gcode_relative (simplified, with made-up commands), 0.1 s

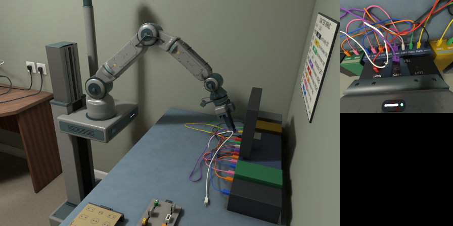R 739 18 149, 47 -2 -88, 4 100 -1, 19. Base. Camera 838 -1073 710, -31 85 -43, 93 36 3

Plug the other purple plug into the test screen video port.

G91 G1 X0.4 Y-0.2 Z-0.4 A0.0 B0.0 C0.0 S0.0
